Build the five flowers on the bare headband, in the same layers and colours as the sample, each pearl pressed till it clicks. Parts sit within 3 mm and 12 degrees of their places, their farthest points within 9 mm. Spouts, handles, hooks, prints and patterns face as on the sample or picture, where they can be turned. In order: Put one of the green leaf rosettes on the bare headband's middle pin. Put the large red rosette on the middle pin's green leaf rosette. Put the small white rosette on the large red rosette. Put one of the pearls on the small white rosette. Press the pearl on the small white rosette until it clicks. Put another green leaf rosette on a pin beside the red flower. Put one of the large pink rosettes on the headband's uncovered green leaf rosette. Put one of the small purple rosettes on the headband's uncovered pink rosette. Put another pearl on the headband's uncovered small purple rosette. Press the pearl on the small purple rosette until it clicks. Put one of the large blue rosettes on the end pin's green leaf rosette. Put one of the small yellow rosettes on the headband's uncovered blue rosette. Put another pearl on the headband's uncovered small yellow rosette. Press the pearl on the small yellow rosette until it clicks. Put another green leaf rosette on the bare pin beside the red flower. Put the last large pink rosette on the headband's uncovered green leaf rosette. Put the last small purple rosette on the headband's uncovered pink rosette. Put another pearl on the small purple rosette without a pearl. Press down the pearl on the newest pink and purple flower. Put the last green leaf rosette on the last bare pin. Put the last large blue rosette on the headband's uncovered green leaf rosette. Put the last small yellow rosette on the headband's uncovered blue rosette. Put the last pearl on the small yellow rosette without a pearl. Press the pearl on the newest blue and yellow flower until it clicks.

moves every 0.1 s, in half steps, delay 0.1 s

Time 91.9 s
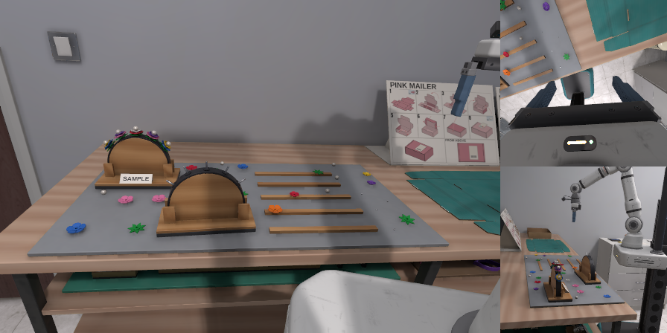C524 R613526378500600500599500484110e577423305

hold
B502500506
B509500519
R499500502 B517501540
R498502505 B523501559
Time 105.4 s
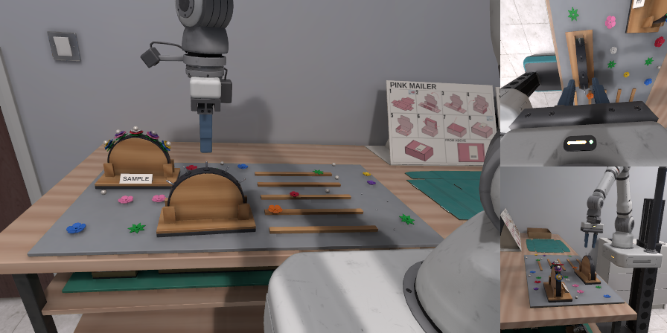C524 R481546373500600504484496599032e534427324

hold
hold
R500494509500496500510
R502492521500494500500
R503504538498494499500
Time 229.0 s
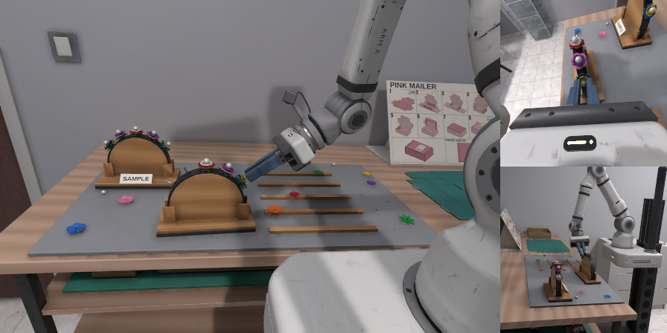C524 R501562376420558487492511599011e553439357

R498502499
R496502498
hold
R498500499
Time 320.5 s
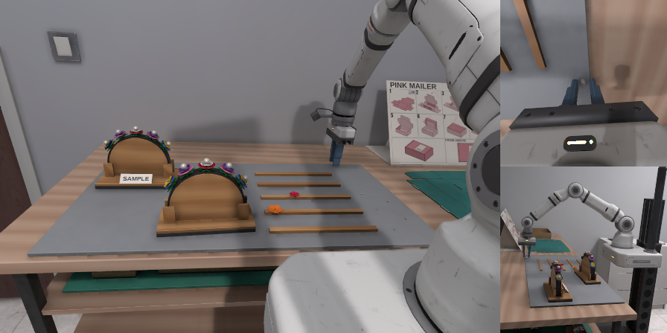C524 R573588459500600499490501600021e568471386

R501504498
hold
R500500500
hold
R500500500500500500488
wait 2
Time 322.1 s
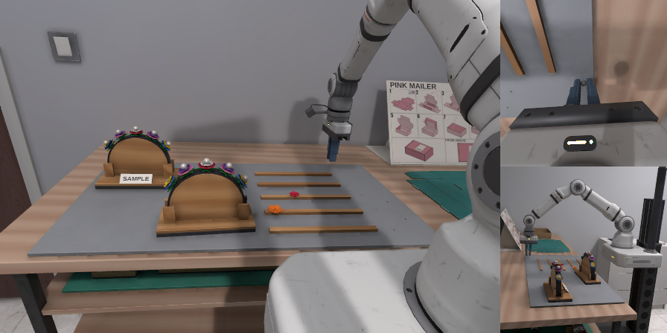C524 R567582455505600500490501599011e564465383

R418470444502500486500
R417472445502498486500
R416474443500498485500
R417474441501500483500
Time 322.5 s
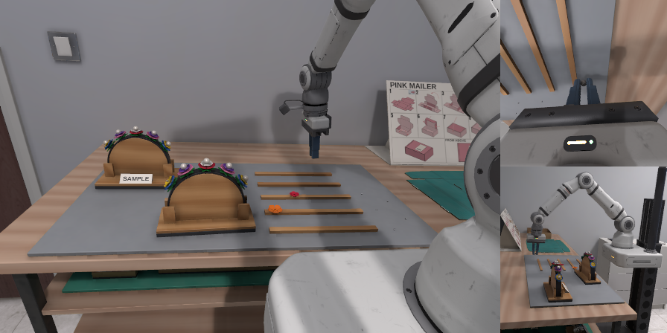C524 R549576444515599502489500599011e551455374

R417474441501500483500
R416476443501498483500
R416476443502498481500
R416476443502500481500
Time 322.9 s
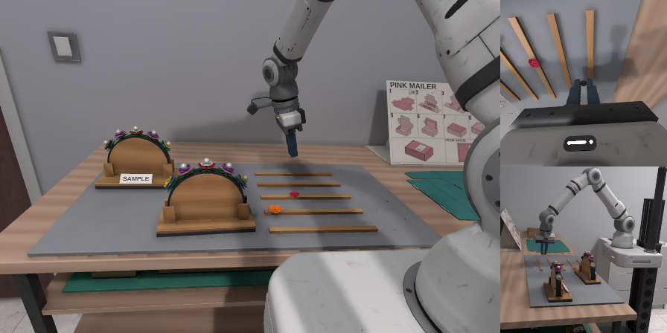C524 R531570431528596504488500599011e538449366

R417478441502500481500
R417478441502498481500
R417478441502498481500
R417480441502500481500
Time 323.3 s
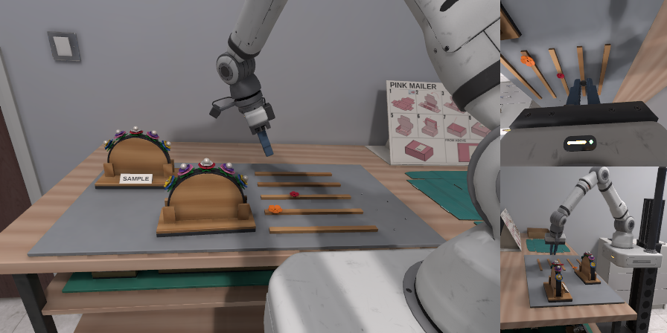C524 R513565418542591506487499599011e525448357

R417480441501500483500
R417480441501498483500
R418482439502498481500
R418482439502500481500
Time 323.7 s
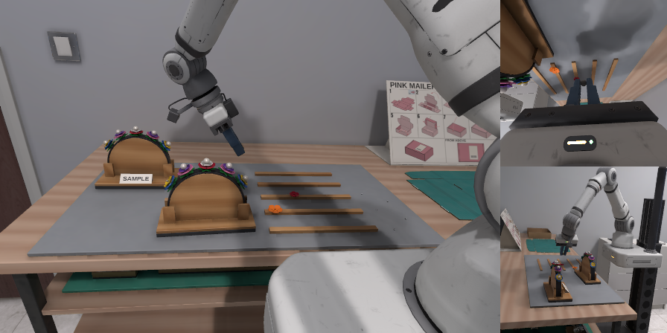C524 R494560405554584508486499599011e512450350

R418484439502500481500
R418484439501500483500
R419486437503498484500
R419486437503498484500
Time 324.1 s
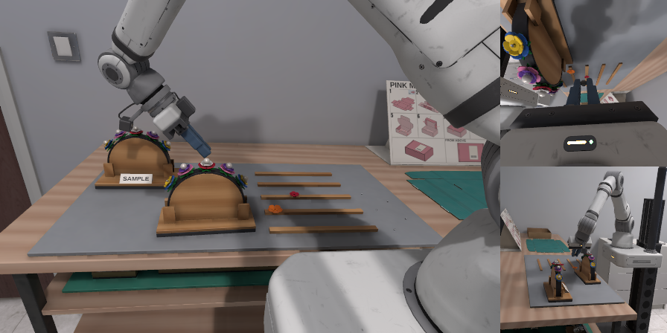C524 R476557391565575510485500599011e499457343

R419488435501500483500
R424494435500500485500
R436502436501500487500
R455508445501500487500
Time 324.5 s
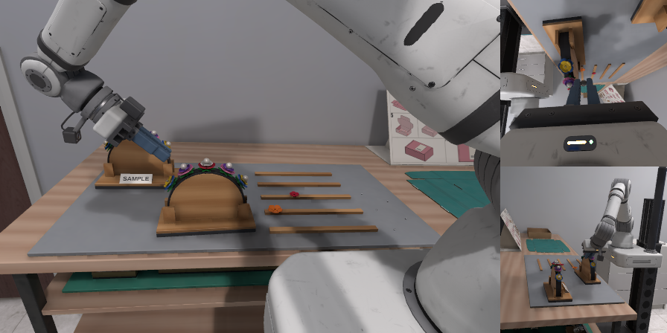C524 R459554377574566512484500599011e486467335

R485516465501500487500
R508522486502498490500
R514516498501500494500
R509506500
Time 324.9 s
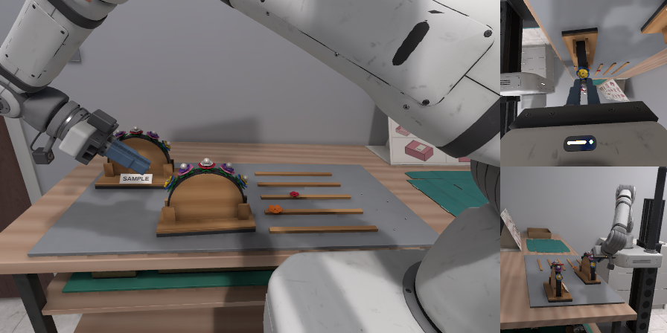C524 R454557369580559514483500599011e480474331

hold
R502500501
hold
hold
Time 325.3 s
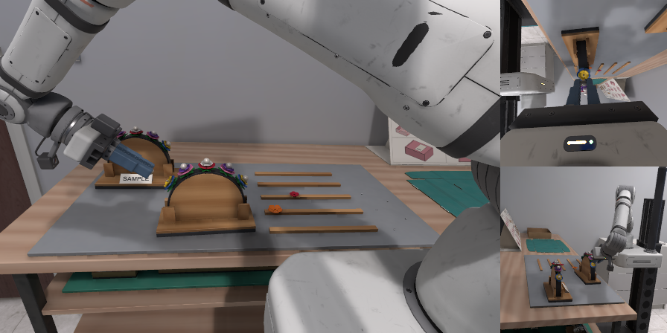C524 R455558369580558513484500599011e480474332

R510508502
R521514503
R523514504
R518512504
